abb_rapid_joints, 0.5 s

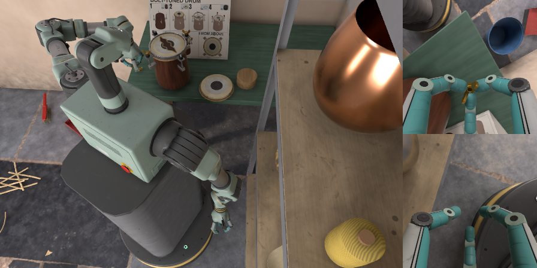R joints 17 20 -108 39 -134 47 117, 88 -314 333, -34 -25 -91, -28 95 -15, 36, tips 0 -26 146, 22 13 147, -22 13 147. L joints 83 71 -96 111 -125 94 127, 413 402 846, 0 0 -100, -42 91 0, 10, tips 0 14 131, 12 -7 132, -10 -5 130. Torso joints 337. Base. Camera -223 -482 1839, 42 33 -85, 56 -83 -4
T_ROB_R: MoveAbsJ [16.8,19.6,-108.3,38.7,-134.5,46.8,116.7], vmax, fine, tool0;
T_ROB_R: g_MoveTo 35.6;
T_ROB_R: Set_thumb [0.0,-25.7,146.4];
T_ROB_R: Set_index [22.3,12.9,146.7];
T_ROB_R: Set_middle [-22.5,12.9,146.7];
T_ROB_L: MoveAbsJ [82.9,71.4,-95.9,110.6,-125.0,94.5,126.6], vmax, fine, tool0;
T_ROB_L: g_MoveTo 9.9;
T_ROB_L: Set_thumb [0.0,14.3,130.9];
T_ROB_L: Set_index [11.9,-6.6,132.0];
T_ROB_L: Set_middle [-9.8,-4.5,130.4];
Set_torso [337.4];
Set_base [0.0,0.0,0.0];

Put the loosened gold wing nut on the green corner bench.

T_ROB_R: MoveAbsJ [16.8,19.6,-108.3,38.7,-134.5,46.7,116.8], vmax, fine, tool0;
T_ROB_R: g_MoveTo 35.8;
T_ROB_R: Set_thumb [0.0,-25.7,147.0];
T_ROB_R: Set_index [23.0,13.0,146.6];
T_ROB_R: Set_middle [-22.0,13.0,146.6];
T_ROB_L: MoveAbsJ [71.4,67.9,-96.7,104.9,-126.8,81.6,129.1], vmax, fine, tool0;
T_ROB_L: g_MoveTo 0.0;
T_ROB_L: Set_thumb [0.0,8.4,128.1];
T_ROB_L: Set_index [0.9,0.3,123.0];
T_ROB_L: Set_middle [-1.0,-2.6,124.5];
Set_base [-0.1,-0.1,0.0];
